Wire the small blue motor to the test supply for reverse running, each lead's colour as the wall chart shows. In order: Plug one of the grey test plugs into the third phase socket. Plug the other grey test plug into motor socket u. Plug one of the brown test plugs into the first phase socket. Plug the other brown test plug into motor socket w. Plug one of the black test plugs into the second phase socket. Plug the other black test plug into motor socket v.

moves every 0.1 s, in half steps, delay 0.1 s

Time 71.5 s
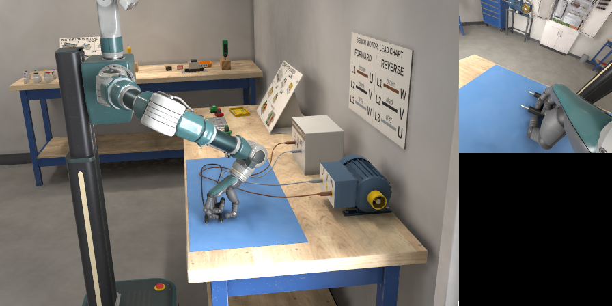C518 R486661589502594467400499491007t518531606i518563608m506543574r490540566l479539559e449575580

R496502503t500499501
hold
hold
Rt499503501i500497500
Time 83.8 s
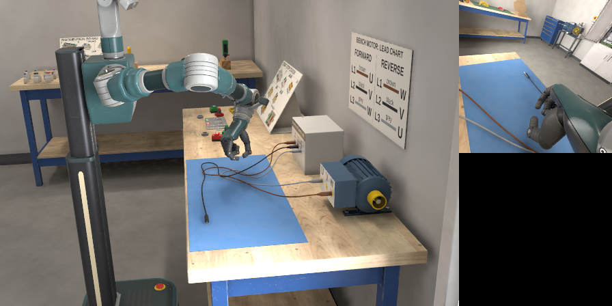C518 R501633639521594474422500437007t518531606i518564608m506543574r490540566l478539559e473554608

R436514412499534502500
R437516410499536502500
R440520409499536502500
R441524410498536499500
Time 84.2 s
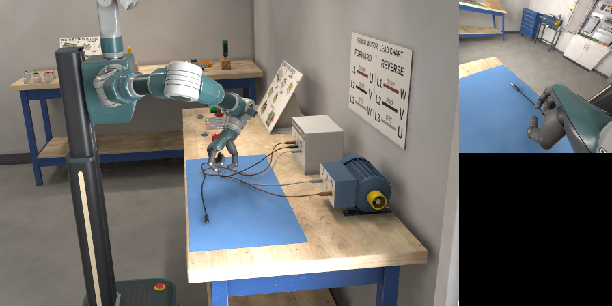C518 R488636620514594469409499458007t518531606i518564608m506543574r490540566l478539559e461557591

R442528413498538499500
R451534422498536499500
R463536437500528500500
R479532459500518500500
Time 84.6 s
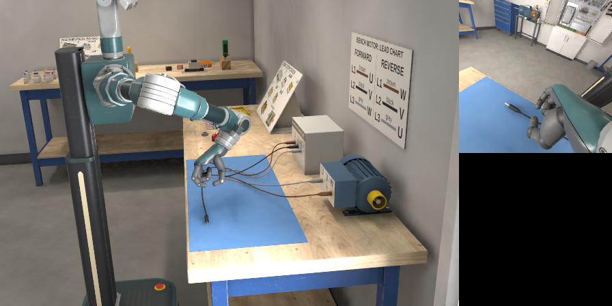C518 R476643600505594466401500485007t518531606i518564608m506543574r490540566l478539559e443563577

R488522480
R495512493498504499500
R498504499
hold
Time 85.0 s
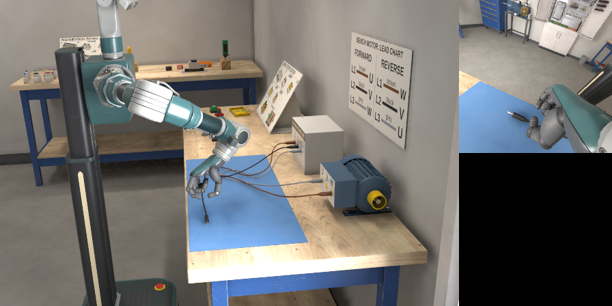C518 R474647596503594466400500491007t518531606i518564608m506543574r490540566l478539559e442565575

hold
R498506495
R500514484
R501524476e492522494
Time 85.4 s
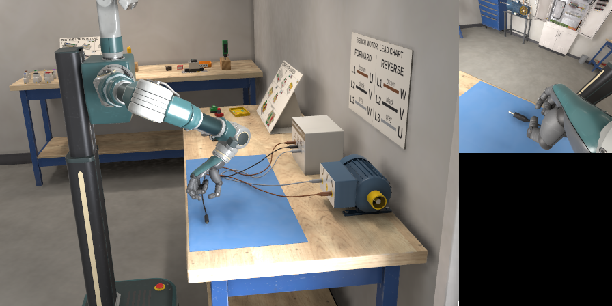C518 R474648595503594466400500491007t518531606i518564608m506543574r490540566l478539559e442565575

R503530472
R500536475
R500538479
R499534488
